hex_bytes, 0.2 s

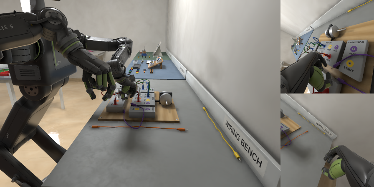R -122 174 483, 0 100 0, 100 0 -8, 22, tips 15 29 124, 24 65 125, 6 65 125, -10 40 66, -21 39 60. L -66 339 877, -13 99 11, -64 0 -77, 11, tips 17 -29 106, 18 -65 108, 6 -43 74, -10 -40 66, -21 -39 60. Base. Camera 407, 0 33 94, 100 0 0

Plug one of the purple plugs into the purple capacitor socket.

7FC7F1802800800800C648008008008008008008008008008008008008008008008048078467F57F07E6E48800800800800800800800800800800800800800800800800800800
